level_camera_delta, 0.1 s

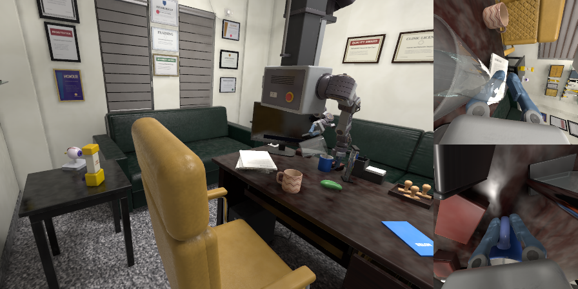R 793 516 1236, 1 100 0, -23 0 -97, 14. L 616 331 1284, -72 44 -53, -57 -82 9, 4. Base. Camera 578, 1 32 95, 100 -4 0

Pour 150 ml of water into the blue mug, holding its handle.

R500500500500500500495 L502498500501500501496
